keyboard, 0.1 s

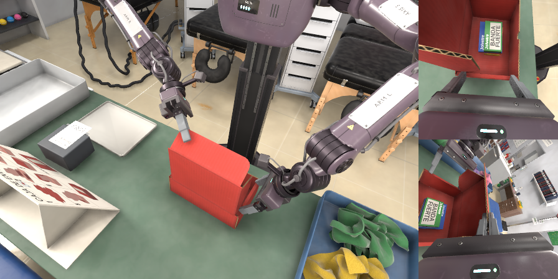R -28 483 465, 33 37 -87, -29 -83 -47, 2. L 163 641 398, -43 86 27, 53 0 85, 100. Base. Camera 1508, 4 72 69, 100 -6 0

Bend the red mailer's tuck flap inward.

R> a2 r3 s2 i5 l3 z33
